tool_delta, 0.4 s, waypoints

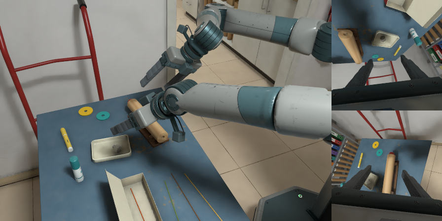R -37 550 827, -62 77 15, 73 50 47, 100. L -116 558 634, -60 68 42, -66 -11 -75, 90. Camera 1544, 0 63 78, 100 1 0

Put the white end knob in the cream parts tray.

R500500500 L496500490501500500500
